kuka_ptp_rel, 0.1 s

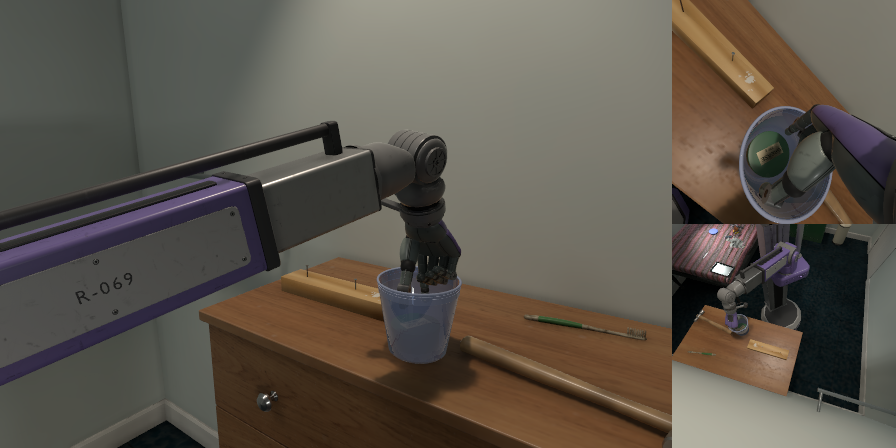R joints 61 101 130 8 -82 -22, 393 -542 1040, -22 17 -96, 76 -59 -28, 50, tips 15 0 122, 15 94 121, 7 35 83, -9 31 76, -18 32 68. Torso joints 644. Camera -267 -350 1313, 97 -10 -22, -11 -99 -2

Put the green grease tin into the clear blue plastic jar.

PTP_REL {A1 0.01, A2 0.07, A3 0.7, A4 0.00, A5 -0.07, A6 0.00}
GRIP(57.7)
